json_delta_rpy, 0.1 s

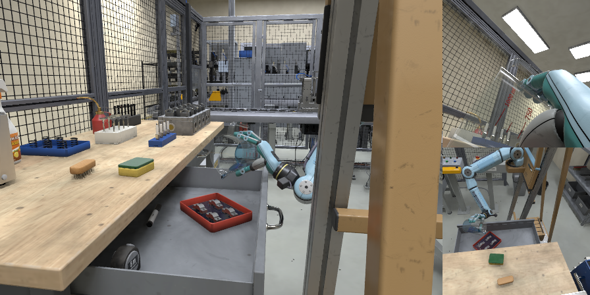R 536 407 188, 30 94 -14, 24 7 97, 96, tips 16 -16 122, 20 108 123, 3 105 125, -13 104 122, -28 103 103. Camera -429 310 420, 96 15 -21, 16 -99 0

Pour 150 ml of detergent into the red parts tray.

{"arm": {"position": {"x": -0.6, "y": 0.4, "z": -0.1}, "rotation": {"roll": -0.4, "pitch": -0.4, "yaw": 0.0}, "grip": 0.97}}
